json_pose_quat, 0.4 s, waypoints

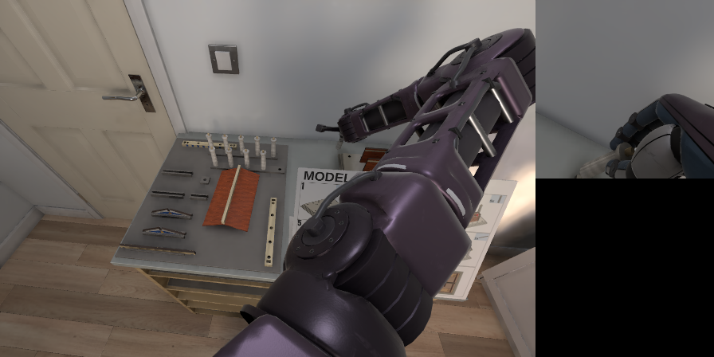R 217 -683 128, 8 -26 -96, 21 -94 28, 9, tips 13 27 105, 20 48 105, 5 50 105, -8 34 53, -18 34 48. Base. Head -56 50. Camera 92 -68 614, 36 -53 -77, -83 -56 0
{"arm": {"position": [0.217, -0.683, 0.128], "rotation": [0.137, 0.984, 0.110, 0.024], "gripper": 0.009, "thumb": [0.013, 0.027, 0.105], "index": [0.020, 0.048, 0.105], "middle": [0.005, 0.050, 0.105], "ring": [-0.008, 0.034, 0.053], "little": [-0.018, 0.034, 0.048]}, "base": [0.000, 0.000, 0.000], "head": [-0.981, 0.877]}

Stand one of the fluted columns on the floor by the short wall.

{"arm": {"position": [0.081, -0.782, 0.126], "rotation": [0.113, 0.992, -0.053, -0.014], "gripper": 0.005, "thumb": [0.013, 0.030, 0.104], "index": [0.020, 0.046, 0.104]}, "head": [-0.978, 0.876]}
